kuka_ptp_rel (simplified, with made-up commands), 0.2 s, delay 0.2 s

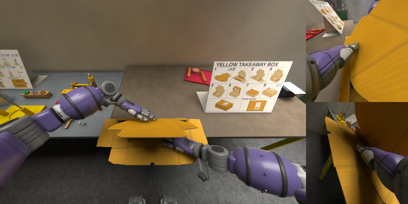R joints 44 63 -77 118 -17 -16 60, 332 -115 740, 19 21 -96, 62 73 29, 30, tips 56 104 75, 27 143 97, 4 154 101, -18 144 98. L joints 75 38 -66 84 104 -75 -40, 413 83 836, -48 -5 -88, -15 99 2, 31, tips 58 -103 74, 27 -143 97, 4 -153 102, -17 -145 97. Torso joints 440. Base. Head -1 50. Camera 158 -1 1320, 65 -1 -76, -1 -100 0

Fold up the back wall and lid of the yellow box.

R: PTP_REL {A1 0.04, A2 0.03, A3 -0.01, A4 -0.06, A5 0.02, A6 0.11, A7 0.03}
R: GRIP(14.3)
R: SET_index({index_x 0.0, index_y 1.2, index_z -1.5})
R: SET_ring({ring_x 0.0, ring_y 1.0, ring_z -0.9})
L: PTP_REL {A1 -1.24, A2 -0.33, A3 -0.23, A4 -0.93, A5 -0.57, A6 0.83, A7 -1.27}
L: GRIP(29.6)
